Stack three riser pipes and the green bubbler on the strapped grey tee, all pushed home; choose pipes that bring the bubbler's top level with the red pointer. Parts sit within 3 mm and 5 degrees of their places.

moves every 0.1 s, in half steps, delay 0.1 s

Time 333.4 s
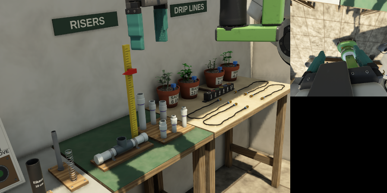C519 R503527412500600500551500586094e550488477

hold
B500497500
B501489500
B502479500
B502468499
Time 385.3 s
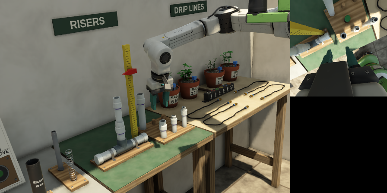C519 R509611529492597521587497549045e587532552

R538532563489470496500
R540536575491476496500
R539542577493484497500
R533544568
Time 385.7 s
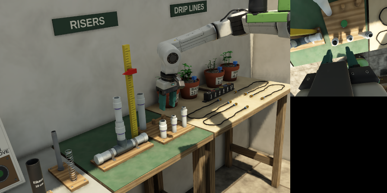C519 R517619544491599511575499566045e600537556

R524542548500496500500
R514538525500498500500
R507526511
R501512504
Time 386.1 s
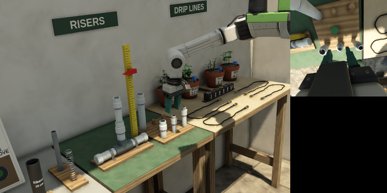C519 R521628552491599510574500568045e604542556

hold
R500500500
hold
hold
R500520500
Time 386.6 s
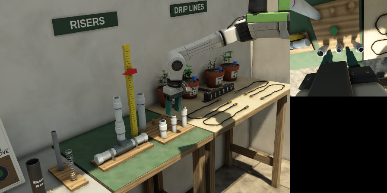C519 R521628553491599510574500568045e604542556

R500540500
R500554498
R500554498
R500544500
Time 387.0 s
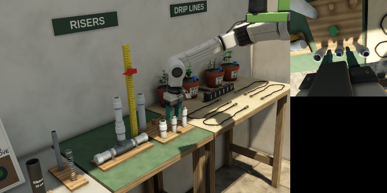C519 R521639553491599510574500568045e602548555

R502530501
R500514500
hold
hold
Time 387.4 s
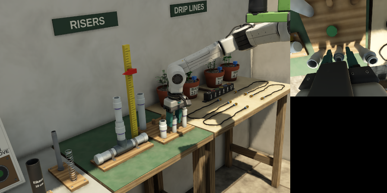C519 R521643553491599510574500568045e602550554

hold
R502498500500500500460
R502498500500500500460
R500498500500500500460
hold
R500500500500500500464
hold
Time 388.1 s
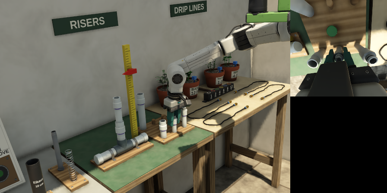C519 R521643553491599510574500568030e602550554

hold
hold
R500490500
R500474500e507490503
R500450498500502500500e512478505
